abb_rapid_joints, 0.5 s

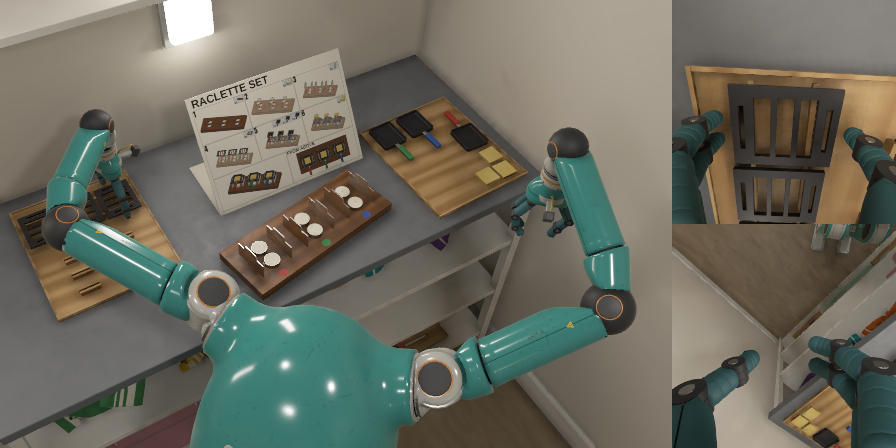R joints 155 88 -90 89 117 -115 -60, 468 -333 254, 1 0 -100, -14 99 0, 46, tips 0 -32 145, 12 31 146, -12 31 147. L joints 125 119 -101 79 -76 88 -143, 390 651 32, 1 0 -100, -62 -79 -1, 116, tips 0 67 145, 12 -65 147, -12 -66 147. Torso joints 347. Base. Camera -629 -235 1431, 62 19 -76, 34 -94 4
T_ROB_R: MoveAbsJ [154.9,87.6,-90.2,88.9,117.4,-115.0,-60.2], vmax, fine, tool0;
T_ROB_R: g_MoveTo 46.3;
T_ROB_R: Set_thumb [0.0,-32.1,145.2];
T_ROB_R: Set_index [11.5,31.0,146.3];
T_ROB_R: Set_middle [-11.5,31.4,146.7];
T_ROB_L: MoveAbsJ [124.8,118.8,-100.7,79.2,-75.7,88.5,-142.6], vmax, fine, tool0;
T_ROB_L: g_MoveTo 115.6;
T_ROB_L: Set_thumb [0.0,67.1,145.5];
T_ROB_L: Set_index [11.5,-65.5,146.6];
T_ROB_L: Set_middle [-11.5,-65.7,146.7];
Set_torso [346.8];
Set_base [0.0,0.0,0.0];

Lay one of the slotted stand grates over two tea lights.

T_ROB_R: g_MoveTo 46.6;
T_ROB_R: Set_thumb [0.0,-31.8,145.3];
T_ROB_R: Set_index [11.5,31.1,146.3];
T_ROB_R: Set_middle [-11.5,31.0,146.6];
T_ROB_L: MoveAbsJ [124.1,118.7,-101.4,79.6,-75.2,86.9,-142.7], vmax, fine, tool0;
T_ROB_L: g_MoveTo 104.5;
T_ROB_L: Set_thumb [0.0,58.1,145.5];
T_ROB_L: Set_index [11.5,-57.5,146.6];
T_ROB_L: Set_middle [-11.5,-57.7,146.7];
Set_base [0.0,0.1,0.0];
